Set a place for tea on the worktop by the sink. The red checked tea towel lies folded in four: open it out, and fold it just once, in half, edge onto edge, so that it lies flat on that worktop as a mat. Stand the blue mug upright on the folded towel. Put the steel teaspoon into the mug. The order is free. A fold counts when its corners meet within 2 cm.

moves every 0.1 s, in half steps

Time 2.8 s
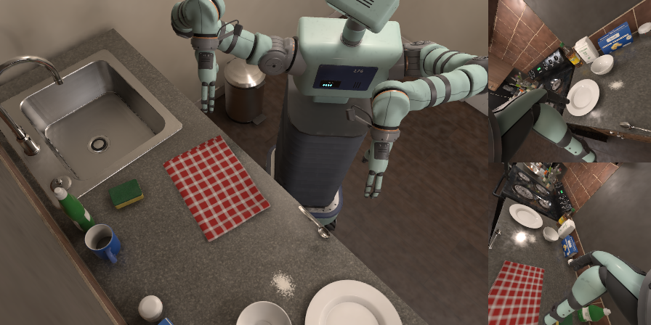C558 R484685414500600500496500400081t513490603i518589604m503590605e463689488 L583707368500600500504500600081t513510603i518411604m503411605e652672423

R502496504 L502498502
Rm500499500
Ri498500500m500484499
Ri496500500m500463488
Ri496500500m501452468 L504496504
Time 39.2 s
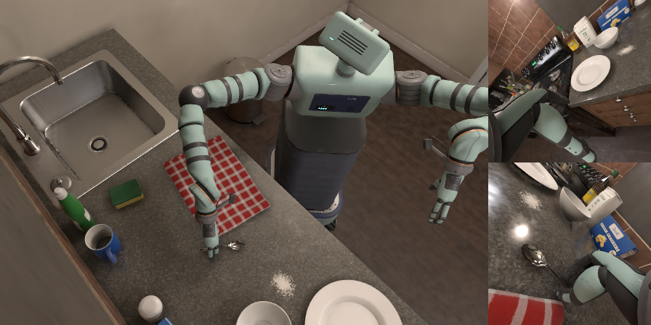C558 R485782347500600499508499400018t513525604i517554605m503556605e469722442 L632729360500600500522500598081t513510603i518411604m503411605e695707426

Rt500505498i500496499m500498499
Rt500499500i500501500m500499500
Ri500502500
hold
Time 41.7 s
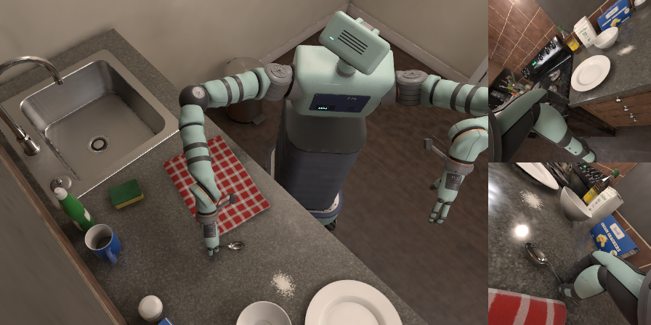C558 R485782347500600499508499400001t513532604i517546605m503545605e469722442 L632729361500600500522500598081t513510603i518411604m503411605e695707426

R502476502498500512500t501514495
R498464502499500518500t501510496i500495498
R492452502497500524500t501508497i500495498
R478446505497500530500t501509497i499494498
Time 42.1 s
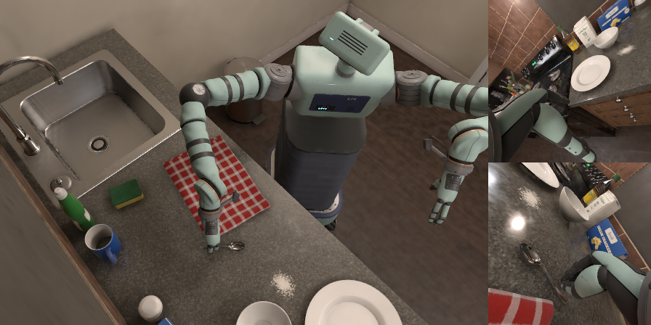C558 R483775347486599498508499400000t513538603i518545604m504542604e469719442 L632729360500600500522500598081t513510603i518411604m503411605e695707426

R472454505499500526500
R484476502498502514500
Ri500493497m500498499
R502498502500500500500
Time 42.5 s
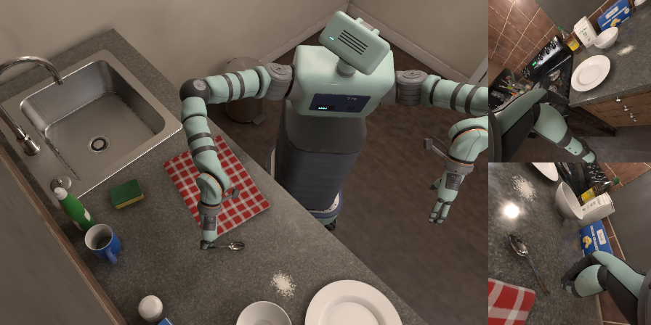C558 R479769347474597497508499400000t513538603i517545605m504542604e470717443 L632729361500600500522500598081t513510603i518411604m503411605e695707426

Rt501504498i500496498m500499500
Rt501500500i500499500m500501501
Rt500499500i500501500
Rt500493502i500509503m500498497
Rt499479504i501523504m501490484
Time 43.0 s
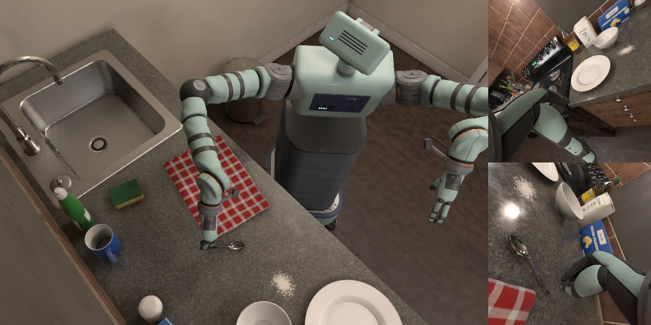C558 R479769347474597497508499400000t513534604i518550606m504542603e470717443 L632729360500600500522500598081t513510603i518411604m503411605e695707426

Rt499469503i497535501m502490469
Rt500465500i495534497m501495466
Rt501472497i496523495m501503473
Rt501479496i497512496
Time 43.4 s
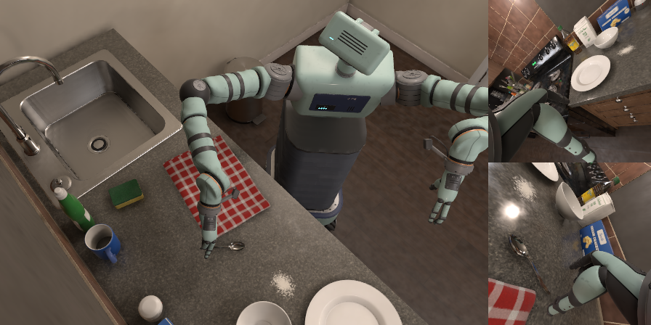C558 R479770347474597497508499400045t512501606i514584606m505534568e470717443 L632729360500600500522500598081t513510603i518411604m503411605e695707426

Rm500502495
Rm500501498
hold
hold
R502500502500500494500t500508501i500495500
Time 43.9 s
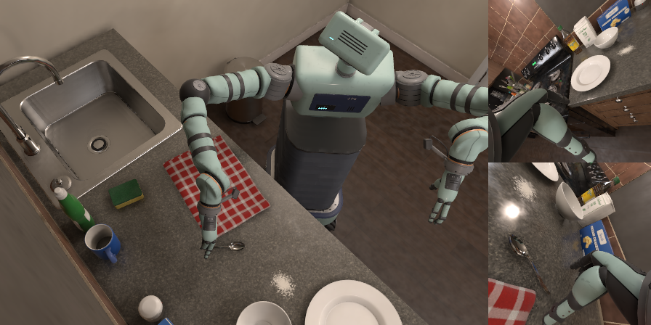C558 R479770347474597497508499400059t513489603i513586605m505537562e470717443 L632729360500600500522500598081t513510603i518411604m503411605e695707426

R502502502500500486500t500511497i500489493
R502504502499500480500t500513494i500489491
R502508502499500478500t500512488i500493489
R502508502499498478500t500511488i500494489
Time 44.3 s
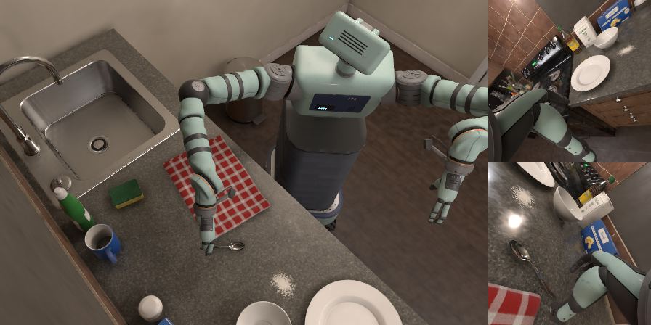C558 R480771347488599497508498400038t513504599i513572598m505537562e468719444 L632729360500600500522500598081t513510603i518411604m503411605e695707426

R504504502499498480500t500512492i500491494
R502502502500500486500t501511496i501490496
R502502502500500490500t501509499i501491499
Rt501509499
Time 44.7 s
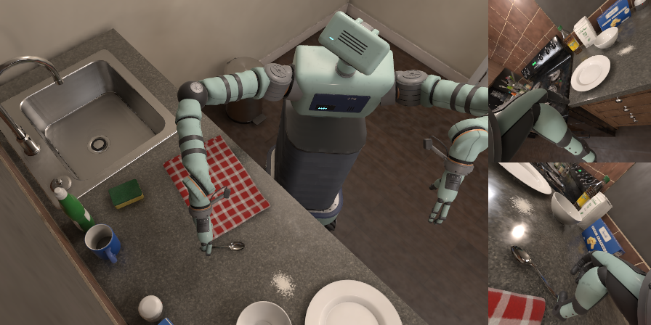C558 R481773347500600497508497400021t514516591i514562592m505537562e468721444 L632729360500600500522500598081t513510603i518411604m503411605e695707426

Ri500495500
Rt500502500i500499500
Rt499496500i500497499m500500499
Rt499497500i500497500m500500501
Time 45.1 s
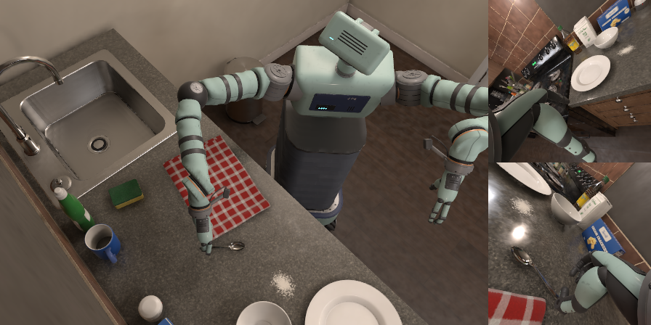C558 R481773347500600497508497400014t514521591i514558592m505537562e468721444 L632729360500600500522500598081t513510603i518411604m503411605e695707426

Rt500502500
Rm500500501
Rt501500500
Rt501503499i501496498m500500498
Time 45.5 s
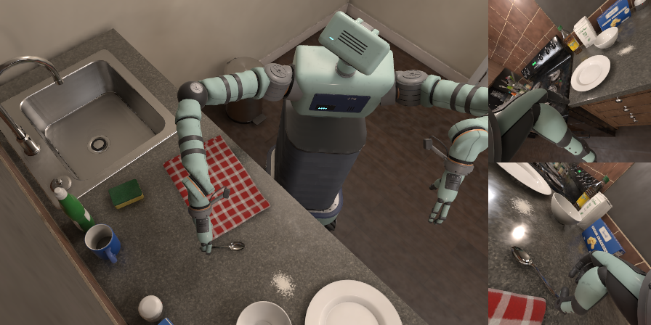C558 R481773347500600497508497400012t514521590i514556592m505537563e468721444 L632729360500600500522500598081t513510603i518411604m503411605e695707426

Rt500501500i500500499m500500499
Rt500502499i500498499
Rt500500501i500502501m500500501
R502502502t500502500i500500501
R502520502i500499500m499500500
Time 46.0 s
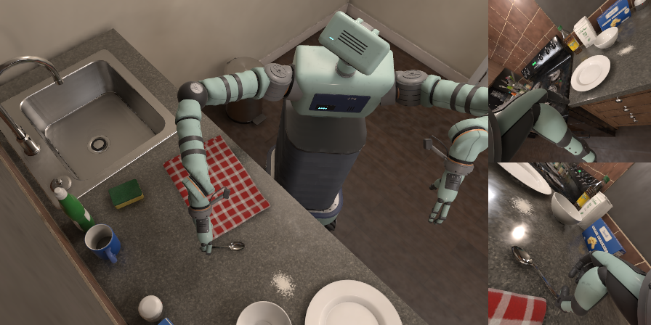C558 R481774347500600497508497400010t514523591i515555591m505537562e468721444 L632729360500600500522500598081t513510603i518411604m503411605e695707426

R502538500498500498500t500501500i499500500m500500501
R502542498t500502499i500498499m500500499
R502538500t500501500i500500501m500500501
R502528502t500500501
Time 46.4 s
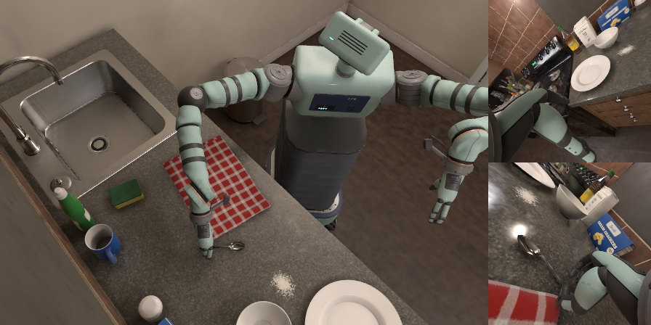C558 R481784346501600496508496400007t515525590i515554592m505537562e467724443 L632729360500600500522500598081t513510603i518411604m503411605e695707426

R502518504t500499500
R502508504
hold
Ri500500499
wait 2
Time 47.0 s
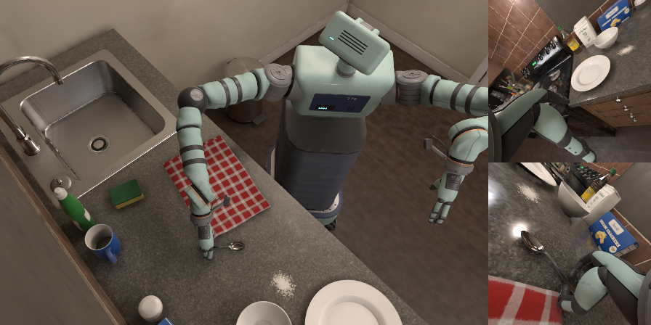C558 R481786346501600496508496400009t514525590i515554591m505537563e467725442 L632729360500600500522500598081t513510603i518411604m503411605e695707426

Rt500500501
hold
hold
R502500502
hold
hold
R500498502t501500500
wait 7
Rt500503500i500497500
Rt500504500i500496500
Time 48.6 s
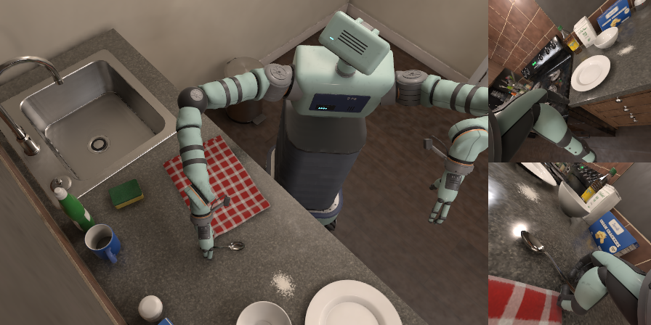C558 R481786346501600496508496400007t514526590i515553591m505537563e467725442 L632729361500600500522500598081t513510603i518411604m503411605e695707426

Ri500496500
Rt500503500i500495500
Ri500495500
hold
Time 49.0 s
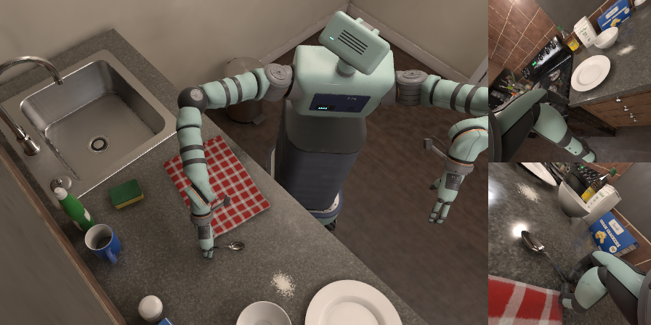C558 R481786346501600496508496400002t514528591i515548592m505537563e467725442 L632729361500600500522500598081t513510603i518411604m503411605e695707426

Rt500497500i500495500
Ri500495500
hold
Rt501500500i500499500
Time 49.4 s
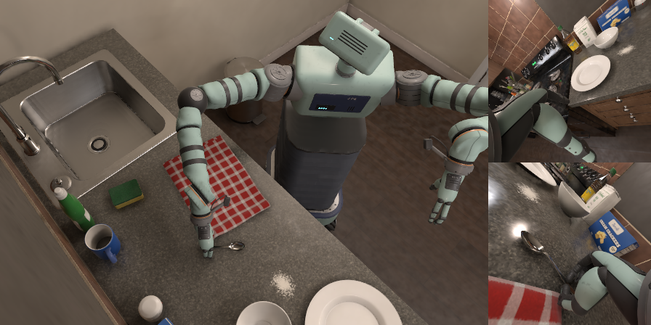C558 R481786346501600496508496400002t514526590i516544592m505537563e467725442 L632729360500600500522500598081t513510603i518411604m503411605e695707426

Rt501504499i501498499m500500498
Rt501505498i501497498m500500497
hold
Rt500504499m500500497
Rm500500497
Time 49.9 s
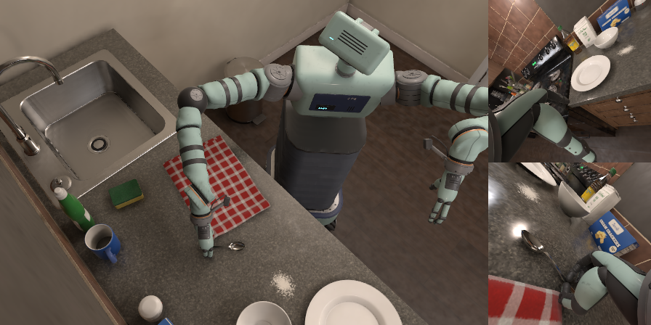C558 R481786346501600496508496400000t515528590i516544591m505537560e467725442 L632729360500600500522500598081t513510603i518411604m503411605e695707426

hold
Rt500504499m500500497
R502494502
R502484502
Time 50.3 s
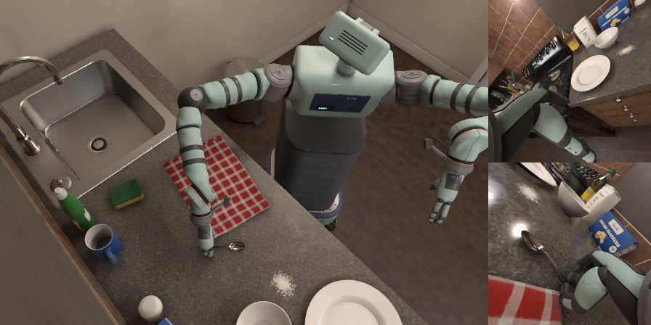C558 R481786346501600496508496400000t515528590i516544591m505537556e467725442 L632729360500600500522500598081t513510603i518411604m503411605e695707426

R502474502500500502500
R504470504500500506500
R506468504500500508500
R506468502498500510500
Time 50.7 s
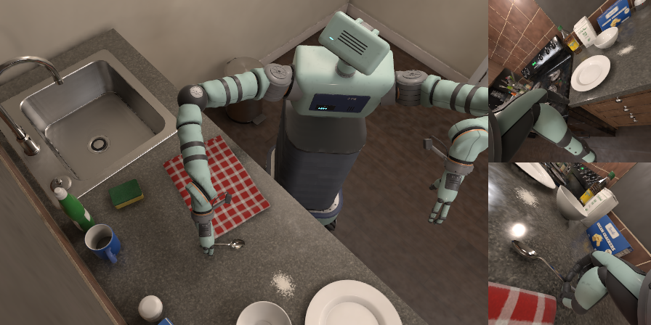C558 R481780347497600496508496400000t515529590i516544592m505537556e467723443 L632729360500600500522500598081t513510603i518411604m503411605e695707426

R504472502498502508500
R504482502500502504500
R502492502500500502500
hold
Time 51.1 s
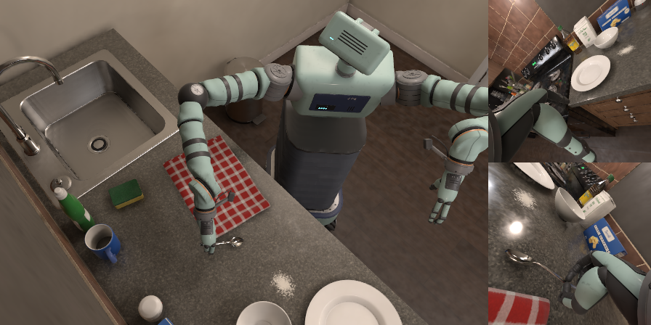C558 R482777346493600496508496400000t515529590i516544592m505537556e468721443 L632729360500600500522500598081t513510603i518411604m503411605e695707426

hold
R496486502500500508500
R490474502498500516500
R484462502499500524500
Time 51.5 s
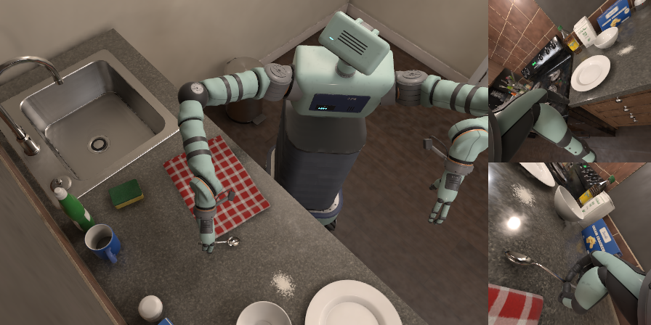C558 R480774346487599495508496400000t515529590i516544592m505537556e468720443 L632729360500600500522500598081t513510603i518411604m503411605e695707426

R478452501499500530500
R474446501497500534500
R472444501497502536500
R472446501497502536500
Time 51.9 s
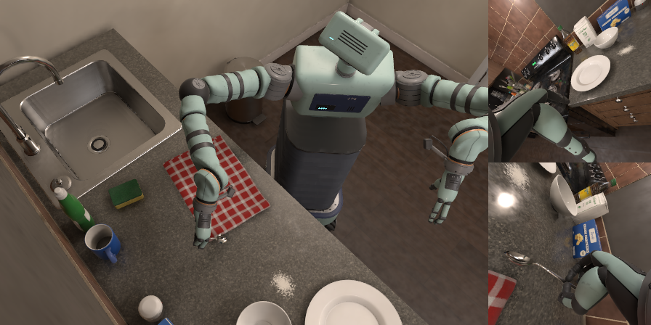C558 R473763346463593494508497400000t515529590i516544592m505537556e469717444 L632729360500600500522500598081t513510603i518411604m503411605e695707426

R470448501499500538500
R466452501499500538500e512484492
R460454499497502536500
R446450500497502534500
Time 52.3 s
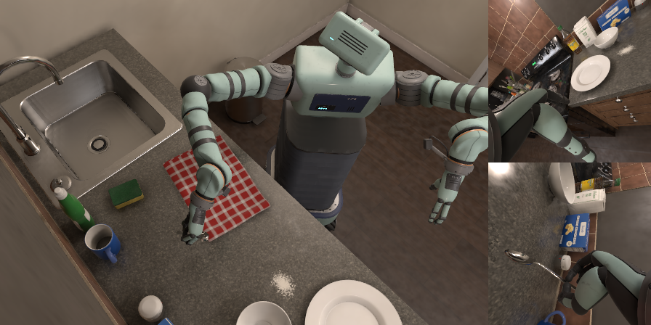C558 R463751346436577493508498400000t515529590i516544592m505537556e471714444 L632729360500600500522500598081t513510603i518411604m503411605e695707426

R430448498497500530500
R416454499499500528500
R406460499499500528500
R404464497497500526500
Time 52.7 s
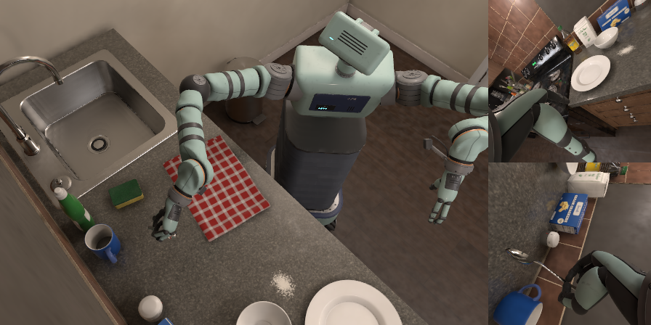C558 R443742345422562493509499400000t515529590i516544592m505537556e470714445 L632729360500600500522500598081t513510603i518411604m503411605e695707426

R406466497497500524500e504502492
R406466497499502526500
R408464497499502526500
R412468497497500524500
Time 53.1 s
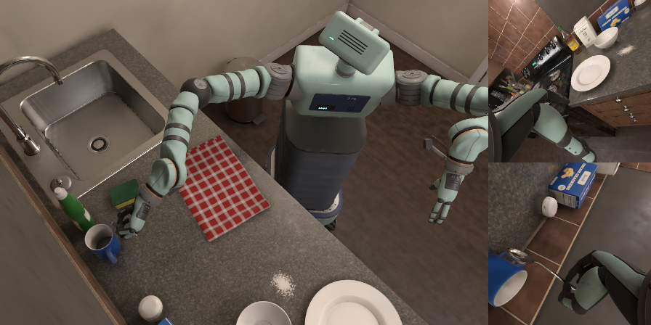C558 R421734344412546493508500400000t515529590i516544592m505537556e470716443 L632729360500600500522500598081t513510603i518411604m503411605e695707426

R420472498497500522500
R432474500499500518500
R444476500498500516500
R456480499498500514500
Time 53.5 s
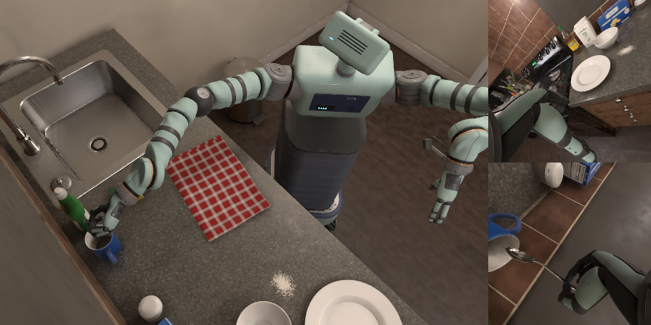C558 R406729343406534493508500400000t515529590i516544592m505537556e473719437 L632729360500600500522500598081t513510603i518411604m503411605e695707426

R468484499498500510500
R484490500498500506500
hold
hold
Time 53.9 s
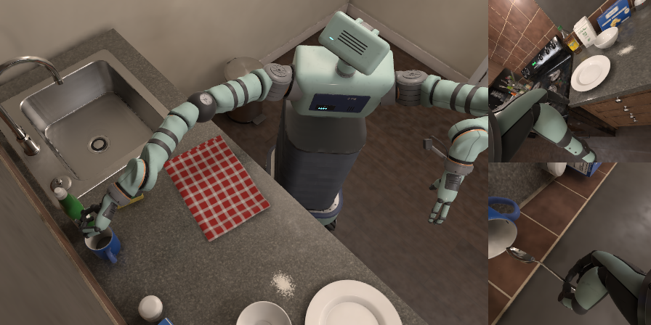C558 R402728342405531493508500400000t515529590i516544592m505537556e475720434 L632729360500600500522500598081t513510603i518411604m503411605e695707426

hold
hold
hold
R506498504
hold
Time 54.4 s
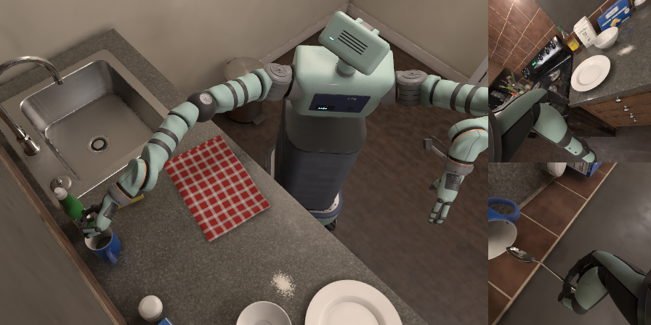C558 R402728342405531493508500400000t515529590i516544592m505537556e474720434 L632729360500600500522500598081t513510603i518411604m503411605e695707426

hold
R504518506500498500500
R502542504
R500558504
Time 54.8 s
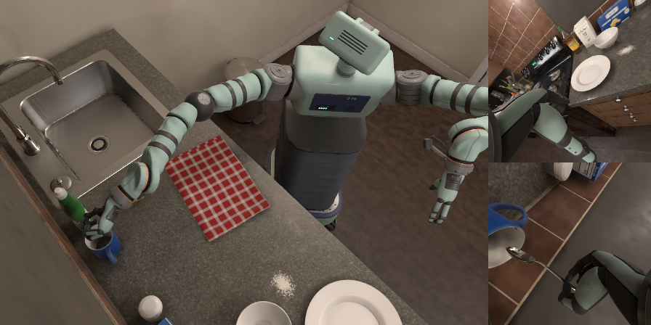C558 R402733342405531492508500400000t515529590i516544592m505537556e473722435 L632729361500600500522500598081t513510603i518411604m503411605e695707426

R500564504
R500560506e494518500
R500556508e498514496
R500548508e500518498
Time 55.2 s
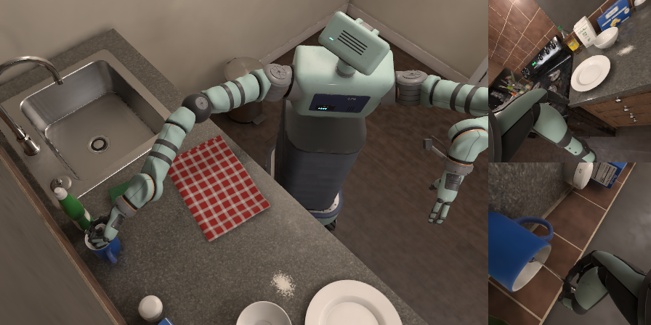C558 R401749343405531492508500400000t515529590i516544592m505537556e471725437 L632729360500600500522500598081t513510603i518411604m503411605e695707426

R502540508
R502530506
R502520506
R502508504
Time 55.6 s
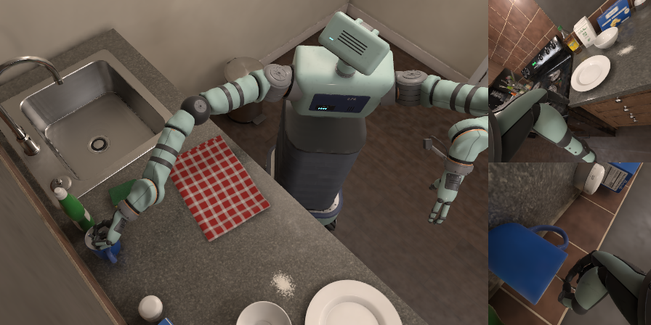C558 R401756344405531492508500400000t515529590i516544592m505537556e470728437 L632729360500600500522500598081t513510603i518411604m503411605e695707426

R502500504
R504496504
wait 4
R502494504
hold
hold
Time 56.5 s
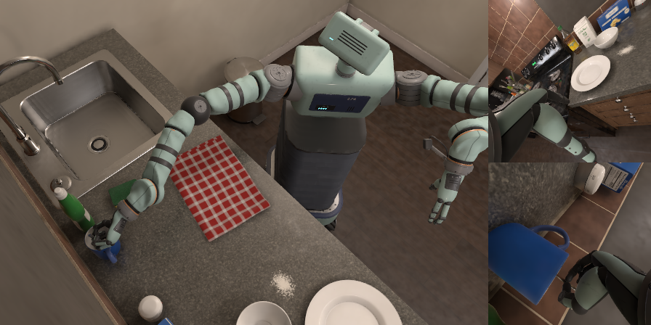C558 R401756344405531492508500400000t515529590i516544592m505537556e470729437 L632729360500600500522500598081t513510603i518411604m503411605e695707426

hold
Rt500502500i500498499
Rt499500500i500499500
Rt500499500i500501500
Rt500498500i500502500
